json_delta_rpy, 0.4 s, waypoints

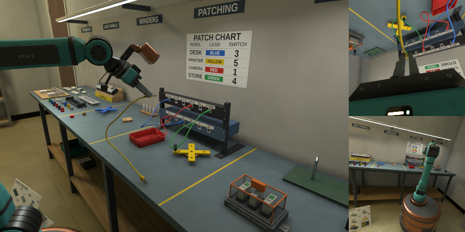R 273 -461 1113, 37 -61 -70, 85 52 0, 12. Base. Camera -508 -619 1284, 95 7 -31, 7 -100 0

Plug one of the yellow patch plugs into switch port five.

{"arm": {"position": {"x": 70.2, "y": -94.5, "z": -138.3}, "rotation": {"roll": -2.9, "pitch": -2.4, "yaw": 13.3}, "grip": 0.00}, "base": {"forward": 0.1, "left": -0.1, "turn_left": 0.0}}
